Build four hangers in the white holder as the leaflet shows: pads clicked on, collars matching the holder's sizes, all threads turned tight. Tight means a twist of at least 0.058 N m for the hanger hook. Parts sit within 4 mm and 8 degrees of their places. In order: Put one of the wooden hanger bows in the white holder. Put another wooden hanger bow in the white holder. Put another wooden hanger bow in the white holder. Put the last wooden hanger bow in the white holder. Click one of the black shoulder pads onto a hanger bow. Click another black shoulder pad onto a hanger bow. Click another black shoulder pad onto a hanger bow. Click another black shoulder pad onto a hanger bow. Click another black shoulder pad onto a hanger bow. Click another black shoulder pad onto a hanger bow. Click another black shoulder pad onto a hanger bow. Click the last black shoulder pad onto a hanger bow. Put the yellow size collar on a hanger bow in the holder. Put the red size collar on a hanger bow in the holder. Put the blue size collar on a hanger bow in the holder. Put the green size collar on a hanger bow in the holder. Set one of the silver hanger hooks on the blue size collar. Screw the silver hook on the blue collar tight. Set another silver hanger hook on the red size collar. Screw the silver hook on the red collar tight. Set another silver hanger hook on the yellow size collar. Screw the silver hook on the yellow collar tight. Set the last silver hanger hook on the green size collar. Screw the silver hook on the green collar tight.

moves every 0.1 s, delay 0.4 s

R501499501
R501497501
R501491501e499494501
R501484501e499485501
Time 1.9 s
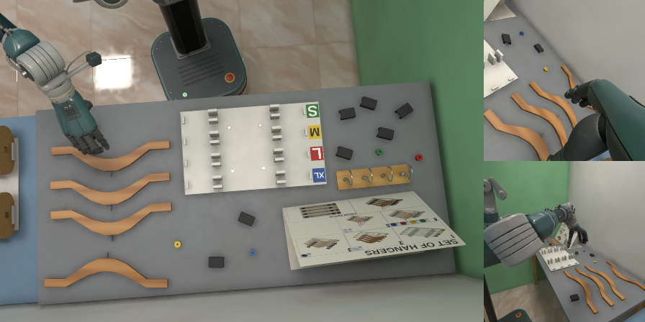C582 R404763308500600501537501407096t515488623i521606624m504606625r487607622l472604602e333721386

R501476501e499479500
R501472501e500477500
R501473501e500478500
R501477501e499480501
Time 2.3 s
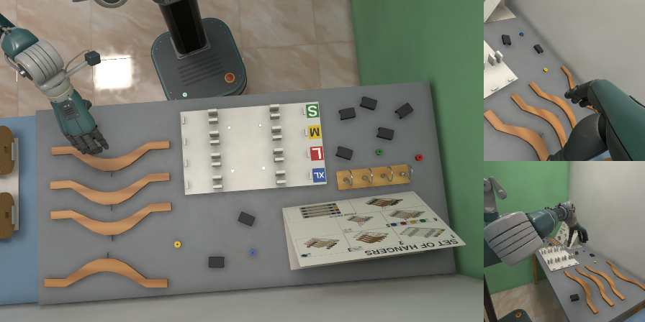C582 R404760308501600501537501407096t515488623i521606624m504606625r487607622l472604602e333720386

R501478501e499481500
R501478501e499480500
R501477501e499479500
R502479501e499479501
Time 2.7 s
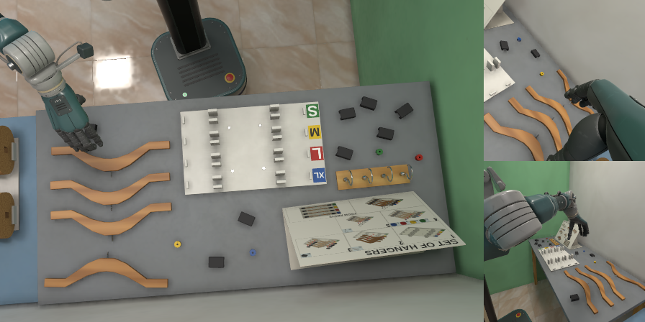C582 R404749308500600501537501407096t515488623i521606624m504606625r487607622l472604602e334711386

R502483501e499481501
R501490501e498488501
hold
hold
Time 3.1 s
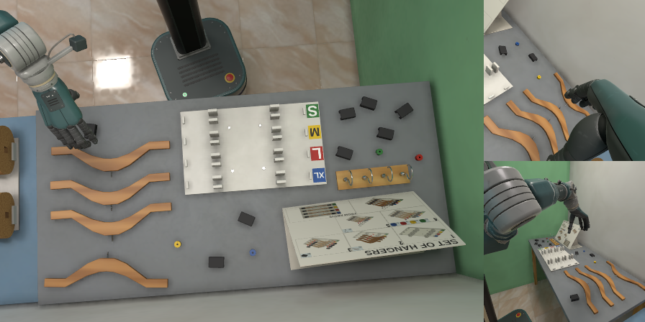C582 R404740308500600501537501407096t515488623i521606624m504606625r487607622l472604602e333701385

hold
hold
hold
B503498501
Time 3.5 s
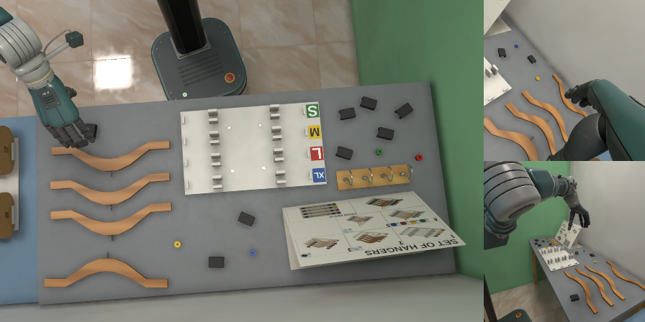C582 R404737308501600501537501407096t515488623i521606624m504606625r487607622l472604602e333695386

B512493504
B525486508
B537479513
B546473516
B552470518
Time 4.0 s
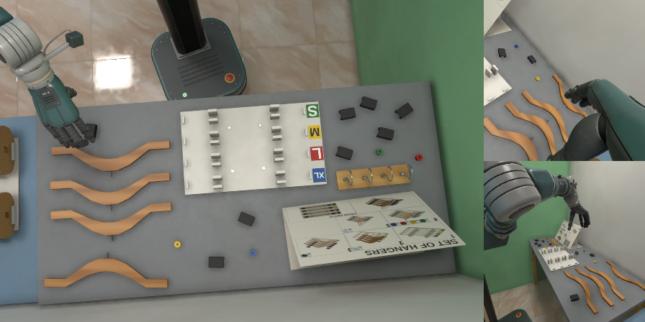C582 R404737308500600501537500407096t515488623i521606624m504606625r487607622l472604602e333696385

B554469518
B553471518
B548473517
B541477514
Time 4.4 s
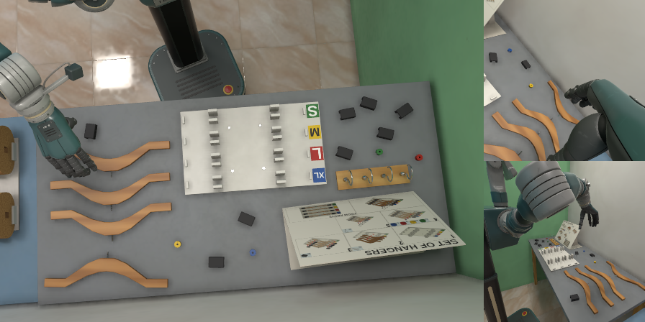C582 R406737288501600501540501409096t515488623i521606624m504606625r487607622l472604602e333696366

B531482510
B519489506
hold
hold
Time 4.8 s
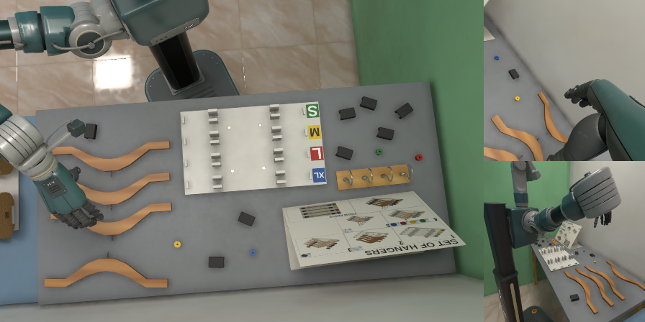C582 R411737261500600501545501411096t515488623i521606624m504606625r487607622l472604602e333695335

hold
hold
hold
hold
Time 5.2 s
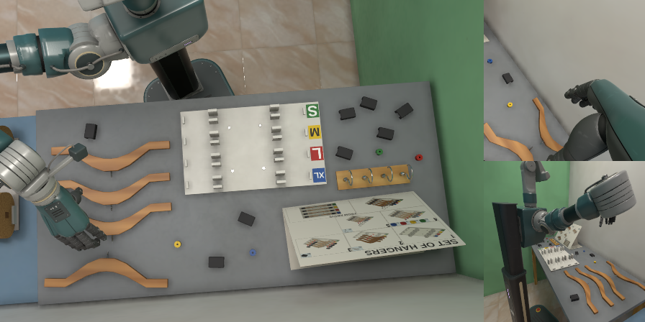C582 R412737253500600501546501411096t515488623i521606624m504606625r487607622l472604602e333695323

hold
hold
hold
hold
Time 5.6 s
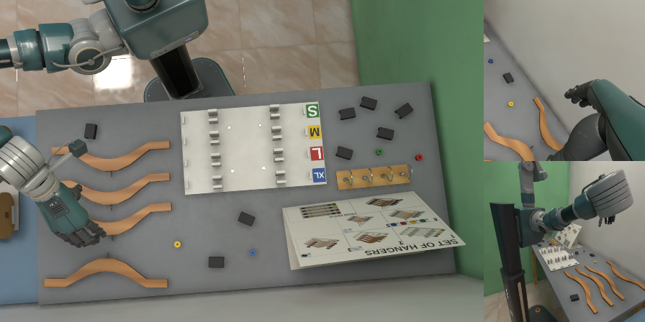C582 R412737254500600501546501411096t515488623i521606624m504606625r487607622l472604602e333696323

R501500501
R500502501500497500500t500506501i500494501m500494500r500494500l500496502
R500505500500494500500t500511501i500489501m500488500r500488500l500491504
R498510499500490500500t500511501i500488501m500488500r500488500
R497514499500485500500t500512500i500488500m500488500r500488500
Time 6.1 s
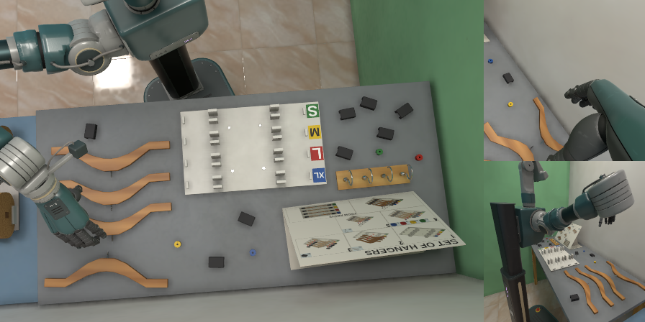C582 R412737253500600501546501411096t515488623i521606624m504606625r487607622l472604602e333695323

R496516499500482500500t500512500i500489500m500488500r500488500l501495503
R496517498500481500500t500502500i500501500m500499500r500494500l501494503
R496518498499481500500t500513500i500494500m500496500r500494500l501490503
R496519498499481500500t500502500i500498500r500498500l500494501
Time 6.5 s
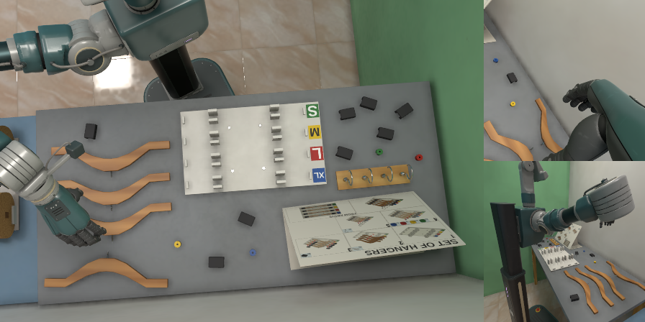C582 R412739253500600501553501415083t515498624i521595626m504596625r488596622l472597606e332699322

R496518499500481500500t500504500i500497500m500495500r500497500l500495500
R496518498500480500500t500502500i500499500m500499500
R496518498500480500500t501520497i500490499m500495499
R496518498500481500500t500501500i500499500m500498500
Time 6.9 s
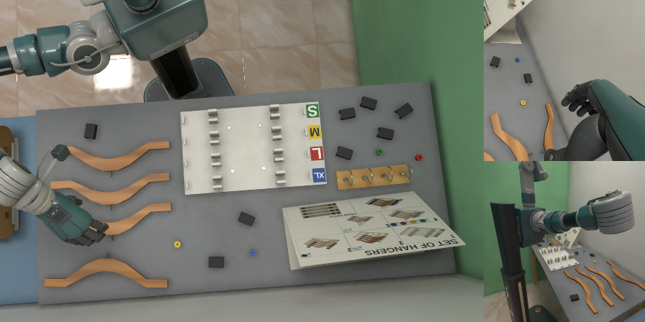C582 R410747252500600501574501433067t515507625i521589626m504589625r488586622l473590609e330708321

R496518499500481500500t500503500i500497500m500496500
R496518499500481500500t499489501i500503500m500500501
R496518498500480500500t500494500
R496518498500480500500m500501500
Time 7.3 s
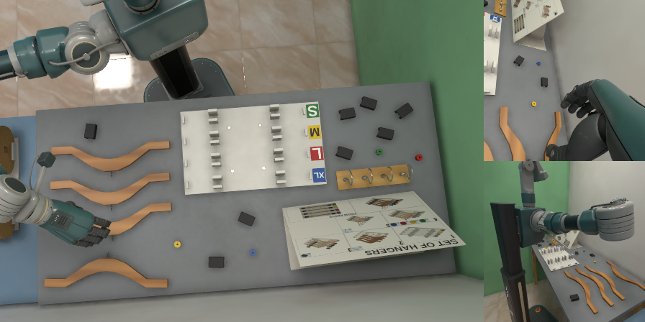C582 R408754251500600501590500456053t515515624i521583626m504584625r488583622l473585609e329713318

R496519498499481500500
R496518499499481500500
R495518499500481501500
R496518499500481501500
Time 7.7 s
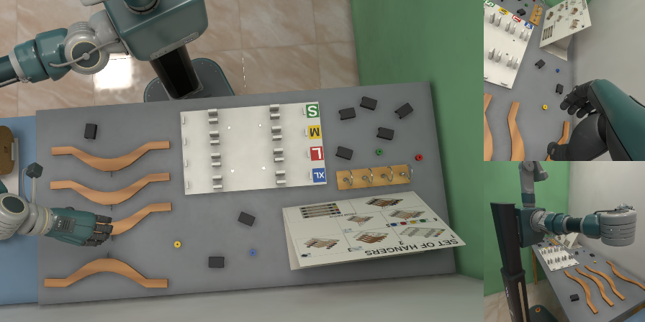C582 R406762250500600502598500482053t515513624i521581625m504582626r488583622l473585609e330718314

R496518498500480500500
R496518499500480500500
R495518499500481500500
R496518499500481501500
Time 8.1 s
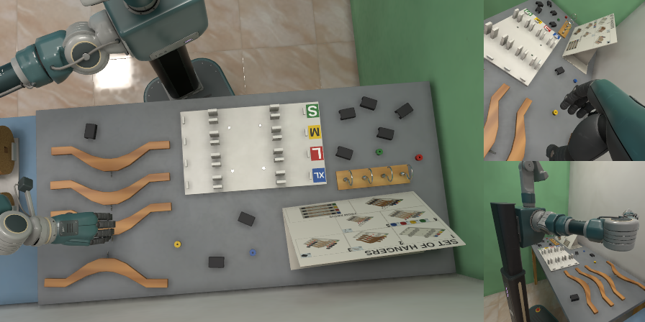C582 R404770249500600502599500510056t515512624i521582625m504582625r488583622l473585609e332724308

R496518499500481501500
R496518498500481500500
R495518498500481500500
R495518499500481500500
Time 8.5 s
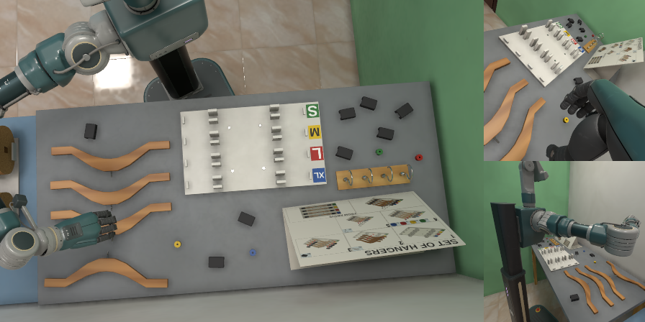C582 R402778247500600502593499538056t515512624i521582625m504582625r488583622l473585609e336731302

R496518499500481501500
R496518499500481501500
R496518499500481501500
R495518499499481500500
